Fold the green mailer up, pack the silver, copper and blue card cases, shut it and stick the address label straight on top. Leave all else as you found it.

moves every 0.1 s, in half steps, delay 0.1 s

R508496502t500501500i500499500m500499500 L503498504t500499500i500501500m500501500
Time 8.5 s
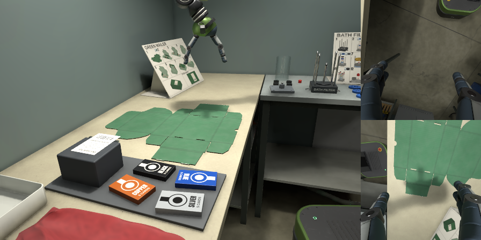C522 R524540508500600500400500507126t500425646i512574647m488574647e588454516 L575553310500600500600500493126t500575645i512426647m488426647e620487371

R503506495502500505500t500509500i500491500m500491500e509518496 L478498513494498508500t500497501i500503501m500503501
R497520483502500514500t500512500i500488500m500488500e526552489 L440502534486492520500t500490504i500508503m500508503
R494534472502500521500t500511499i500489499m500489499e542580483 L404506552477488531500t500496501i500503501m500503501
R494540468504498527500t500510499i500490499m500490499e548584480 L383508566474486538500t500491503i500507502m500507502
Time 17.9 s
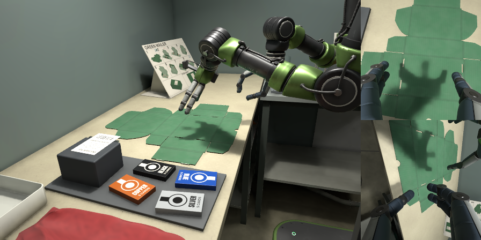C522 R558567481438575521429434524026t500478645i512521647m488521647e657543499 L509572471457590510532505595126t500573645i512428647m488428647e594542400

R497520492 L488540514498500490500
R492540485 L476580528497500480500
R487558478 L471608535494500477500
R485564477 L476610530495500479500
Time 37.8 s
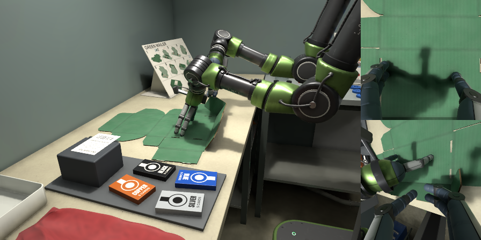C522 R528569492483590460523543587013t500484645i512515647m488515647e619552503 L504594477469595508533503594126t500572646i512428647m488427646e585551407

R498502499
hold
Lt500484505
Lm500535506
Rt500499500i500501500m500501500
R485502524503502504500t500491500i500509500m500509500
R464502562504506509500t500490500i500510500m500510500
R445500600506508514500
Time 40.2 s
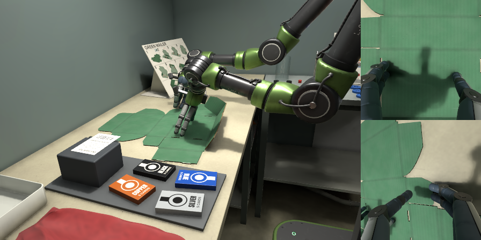C522 R494591528465589470523540589035t500474645i512524647m488528647e593537521 L503594477469595508533503594126t500573645i512428647m488428646e584552407

R499496502466500510500m500495500
R499490502463500510500m500493500
R500484500461500511500
R497476496466500510500m500490499
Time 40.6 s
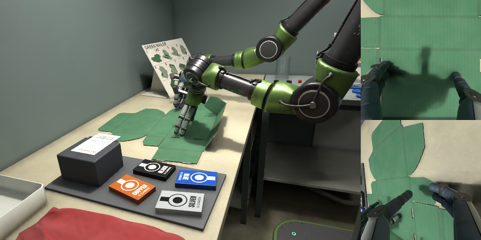C522 R495590529462581455521555581036t500474645i512524647m488531648e592534525 L504594477469595508533503594126t500573646i512428647m488428646e584552407

R496470491474500507500m500487498
R494462481489500503500m500484497
R491460469503500499500m500482496
R488460453516500495500m500480496 Lt500487504
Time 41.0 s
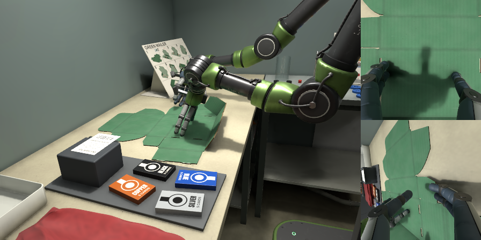C522 R494585529459574447520564574038t500474645i512524647m488535648e591532528 L504594477469595508533503594126t500572646i512428647m488428646e584552407

R484464440526500493500m500477495
R479474426526500493500m500476495
R477484417521500495500 L505534494m500536506
R477498414 Lt500488504
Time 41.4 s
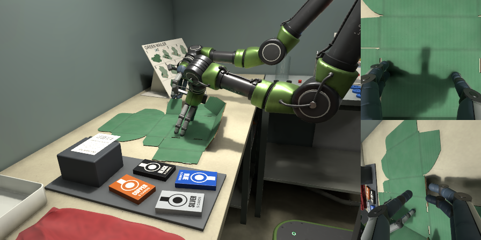C522 R492579521462582457522553582028t500474645i512524647m488514643e593537521 L503594477469595508532503595126t500572646i512428647m488429647e584552407

R477502418m500500501 Lm500535506
R478516424m500503502
R480530429m500505502 Lm500533506
R481544436500500500500m500507502
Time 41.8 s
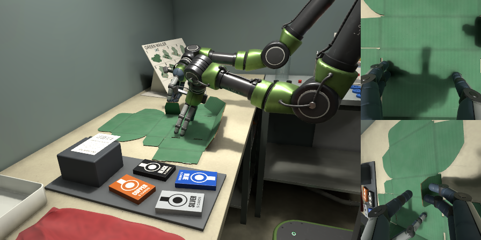C522 R489580508463584460522550584027t500474645i512524647m488514644e594539515 L503594477469595507532503595126t500573645i512428647m488430647e584552407

R485554445m500508502
R489546461m500508502 Lm500532505
R494532477m500507502
R500488496m500506501
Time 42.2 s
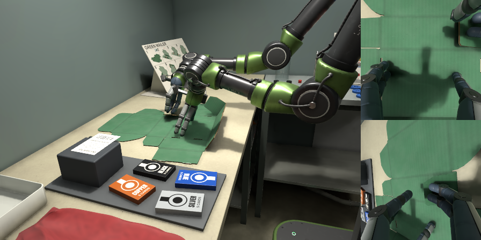C522 R487587500463584460522550584031t500474645i512524647m488521646e593540511 L503594477469595507532503595126t500573646i512428647m488430648e584552407

R506436510m500505501 Lm500531505
R520404531m500504500
R538398553m500503500
R557422577m500500499 Lm500530505
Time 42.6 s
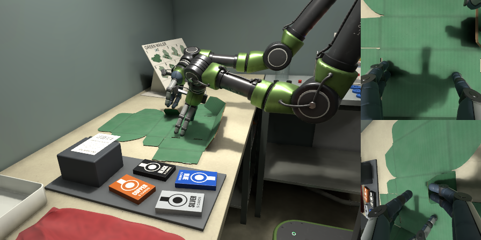C522 R488578502463584460522549584034t500474645i512524647m488526647e594540511 L503594477469595507532503595126t500573646i512428647m488430648e584552407

R573456595m500498500 Lt500488504
R583486610
R587500616 Lm500529504
R589512615501500498500m500499500
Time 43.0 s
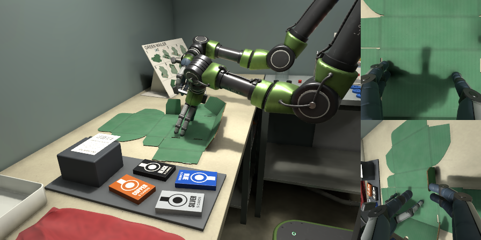C522 R499571517462584460522550584033t500474645i512524647m488525647e600543515 L503594477469595507532503595126t500573646i512428647m488430647e584552407

R589524611504500497500
R588540601506500496500 Lm500528505
R585556588511500497500
R584570577513500496500
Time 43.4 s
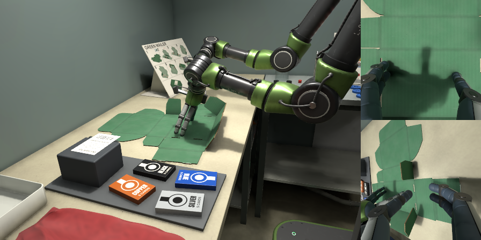C522 R513575534463585462523548585033t500474645i512524647m488525647e606544520 L503594477469595508532503595126t500573646i512428647m488429647e584552407

R583578570514500494500
R568568552512500495500
R542544533 Lm500527505
R520522514 Lt500489504
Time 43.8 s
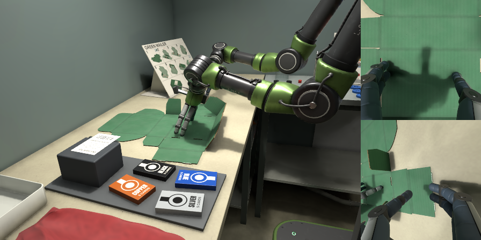C522 R525586545464588468523542588033t500474645i512524647m488525647e613547522 L503594477469595508532503595126t500573646i512428647m488429647e584552407

Lm500527506
R500504500503500499500
hold
Lm500526506
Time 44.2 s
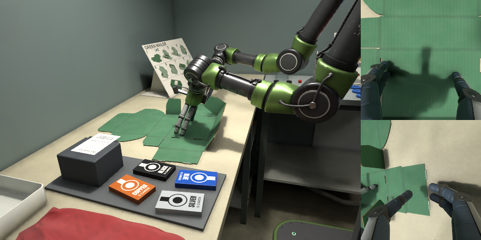C522 R527587546465588469524540588033t500474645i512524647m488525647e614547522 L503594477469595508532503595126t500572646i512428647m488429647e584552407

hold
R496512495500498500500
R491528491 Lt500490503
R489532486
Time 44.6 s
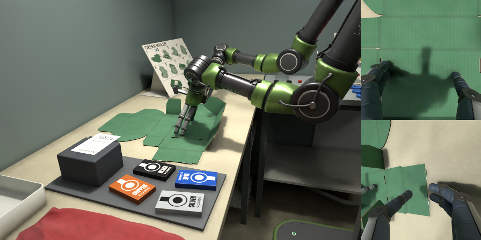C522 R526588546465588469523540589033t500474645i512524647m488525647e614547521 L503594477469595508532503595126t500572646i512428647m488429647e584552407

R489524481 Lm500526505
R491514478 Lt500491503m500525505
R492506476
R494502481492500503500
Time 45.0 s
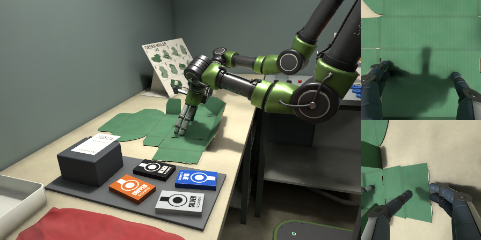C522 R525592543465588469523540589033t500474645i512524647m488524647e613547521 L503594477469595508532503595126t500572646i512428647m488429647e584552407

R496500491479498505500
R498496499469498509500 Lt500491503
R499492502464500509500m500497500
R499484502467500508500m500495500 Lt500492502m500524505
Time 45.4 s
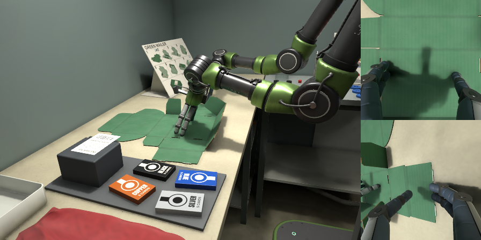C522 R525591542463584460521549585035t500474645i512524647m488529647e613547522 L503594477469595508532503595126t500572646i512428647m488429647e584552407

R500474500471500508500
R497462496479500505500m500491499
R496452491m500489498
R494442481495500502500m500487497 Lt500493503m500524505
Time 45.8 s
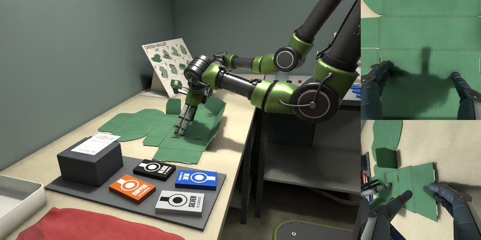C522 R525587543461577449520561577037t500474645i512524647m488532648e612545525 L503594477469595508532503595126t500572645i512428647m488429647e585552407

R491434473503500499500m500486497
R488428458513500497500m500485497
R483422442523500494500m500486497
R480420429523500494500m500488497 Lt500493503m500523505
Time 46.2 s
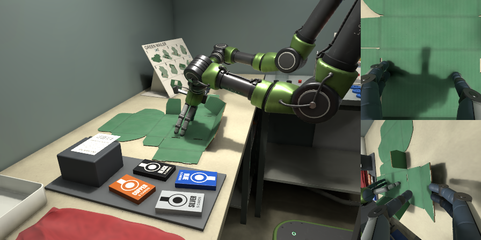C522 R524576539461579452520558579033t500474645i512524647m488525646e613546523 L503594477469595508532503595126t500572646i512428647m488429647e584552407

R477420421518500496500
R477428417509502500500m500495499 Lm500522505
R476436411504504505500m500498500 Lt500493502
R477450405503506511500m500500501
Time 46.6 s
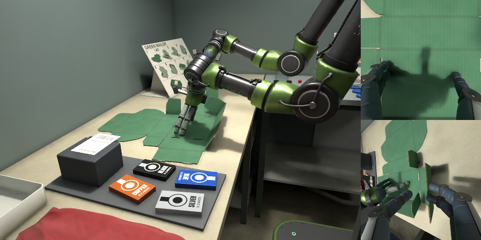C522 R521564528463584460521549584030t500474645i512524647m488518645e613548517 L503594477469595507532503595126t500573646i512428647m488429647e584552407

R475464400503508515500m500501501 Lm500521505
R474482397503510520500m500502501
R476498398500512522500m500502500
R478516403497514523500m500503500 Lm500520505
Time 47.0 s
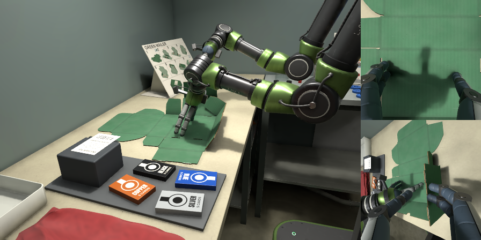C522 R517559512455582464521549584031t500474645i512524647m488520646e616551510 L503594477469595507532503595126t500573645i512428647m488429647e584552407

R480528411493514523500m500503500
R485528432493510519500m500503501
R491520460495506513500m500503501
R499498497503502504500m500503501 Lt500494502
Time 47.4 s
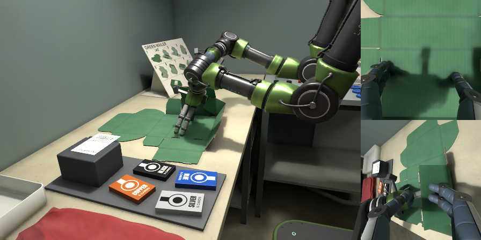C522 R515562499443575465521554582032t500474645i512524647m488522646e625554502 L503594477469595507532503595126t500573646i512428647m488429647e584552407

R507474535512500495500m500503501 Lm500519505
R513448558516498490500m500503501
R515426564513498491500
R512430551 Lm500519505
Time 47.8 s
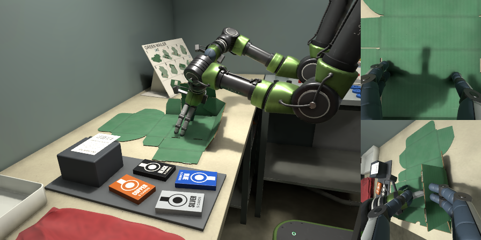C522 R516557504444577469522549584034t500474645i512524647m488526647e625554503 L503594477469595507532503595126t500573645i512428647m488429647e584552407

R507454530
Rm500499500 Lm500518505
R500492504
R499498502 Lt500495503
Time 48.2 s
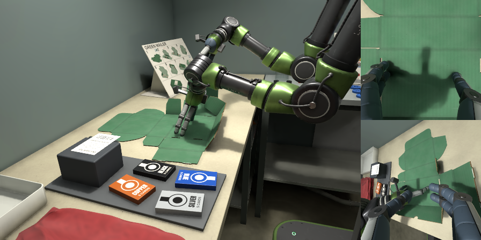C522 R517550509446579471522547586034t500474645i512524647m488526647e620552506 L503594477469595507532503595126t500572645i512428647m488429647e584552407

hold
Rt500499500i500501500 Lt500495502i500501500m500516504
R496508494505500498500t500491500i500509500m500508500 L507508495t500490500i500509500m500512500
R492520485513500497500t500483500i500517500m500517500 L505466494i500512500
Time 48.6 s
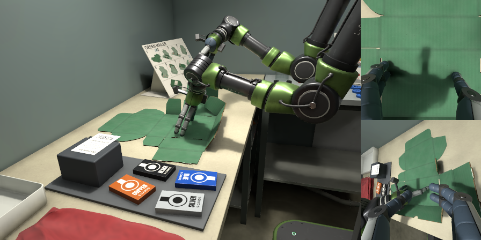C522 R517550509446579471522547586035t500474645i512525647m488526647e620552506 L503594477469595508532503595126t500573646i512429647m488429647e584552407

R490530475518500496500t500476500i500524500m500524500 L497444487504500497500t500488500i500511500
R491536469522500496500t500474500i500527500m500527499 L481438479511500497500t500488500i500511499m500513500
R496536464522500496500t500474500i500527500m500527499 L471450469516498495500t500489500i500511500m500511500
R494540463524500497500t500481500i500524499m500520499 L465468464520498492500t500489500i500512500m500511500
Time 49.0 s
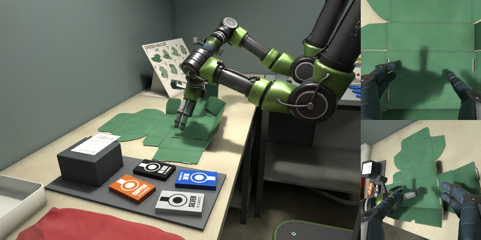C522 R515555506448582478523538590090t500446646i512553648m488553647e621553504 L502588475471595510532500595097t500559646i512445646m488444647e584552406

R491542464525500495500t500485499m500515499 L461476462521496490500t500488500i500513500m500512500
R489546465525500495500i500507499 L457482460521496490500t500489500i500512500m500512500
R489546465523500494500 L457482462521496490500t500489500i500512500m500512500
R489548465522502496500 L459482461521498490500t500488500i500512500m500512500
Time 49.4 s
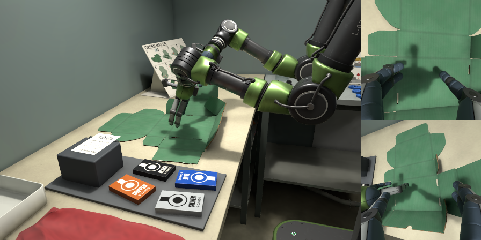C522 R514561501450586490524525594126t500427645i512572647m488572646e622553501 L496584470475595520530488594069t500545646i512459647m488458647e581551404

R489548465522502496500 L459482461521498490500t500488500i500512500m500512500
R490552463523500494500 L459482461521496490500t500488500i500511500m500512500
R489552465523500494500 L457482460521496490500t500493500i500505500m500505500
R488554467522500496500 L457484460521496490500t500494500i500504500m500505500
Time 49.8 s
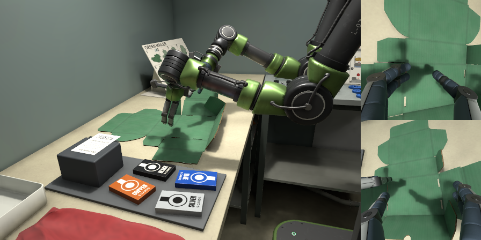C522 R512569495452588501525513596126t500427645i512572647m488572646e623554499 L490581464480593530528476593041t500531646i512473647m488472647e576550402

R487554469520500497500 L457486460520496492500t500492498i500506499m500506499
R489556469518500496500 L459492461518498491500t500480493i500516495m500516495
R491554473516500495500 L462498460514498494500t500493498i500505499m500505499
R492552476515500497500 L465506459512498495500t500505502i500496501m500496501
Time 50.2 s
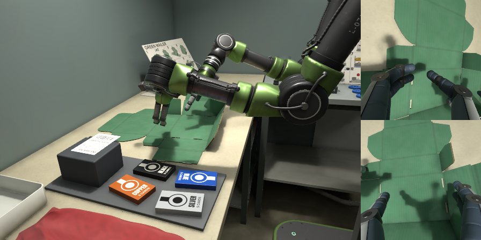C522 R510578491454588510525502597126t500427645i512572647m488572646e623554496 L483579458484590540525465590016t500516642i512483644m488482644e572548400

R493550483511500497500 L466516456509498496500
R497546489 L468520457506498496500
R498542495503500499500 L472526459i500497501
R502540496 L477534461
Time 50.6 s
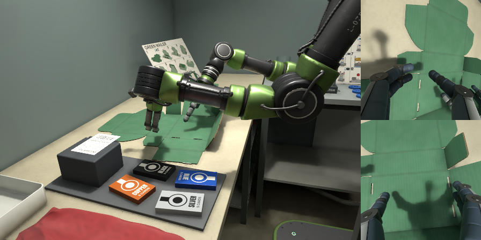C522 R509586488456588516525496597126t500427645i512572647m488572646e622554495 L478581451486588544523459588031t500525645i512477646m488476646e567547397

R503542499 L481538463497500501500
R504550500 L482540464495500502500
R502550501 L486534470
R502546501 L492522480
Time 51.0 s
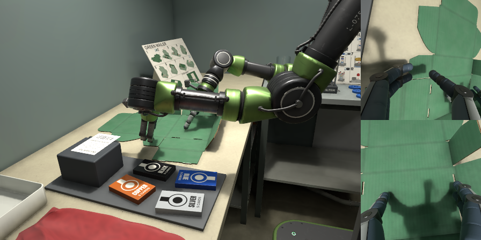C522 R509593488456588516525495597126t500427645i512572647m488572646e623554495 L474587445486589544523460589032t500525646i512476647m488476646e565545395

R502536501
Rt500501501
Rt500501501m500498501
hold
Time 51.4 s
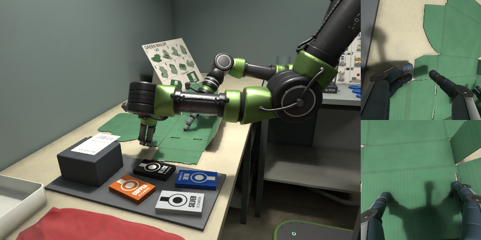C522 R508594488454588515525496597126t500426645i512572647m488574646e624554495 L474589443485589543523461589032t500525646i512476647m488476646e564545395

hold
Rm500497502
hold
Rm500496502
Rt500501500
L496502503
Rm500495502 L495502504
hold
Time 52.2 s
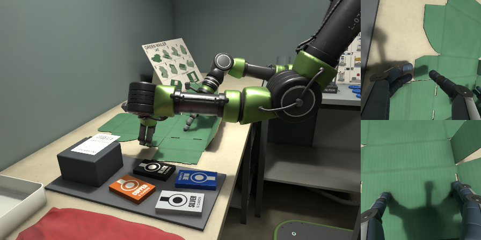C522 R508594488454588515525496597126t500427645i512572647m488574646e623554495 L474589443485589543523461589032t500525646i512476647m488476646e563545395

Rt500501501 L496502503
Rm500494502
hold
Rt500502501m500494503
Rm500493503
R505534503 L497510505500498500500
R508534502 L496518512
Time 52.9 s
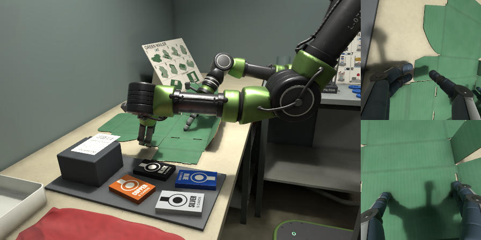C522 R508594488454588515525496597126t500427645i512572647m488574646e623554495 L473589444485589543523461589032t500525646i512476647m488476646e563544395

Rm500492503 L497520519
L502514523500498500500
R508534502 L505506525
L507504526
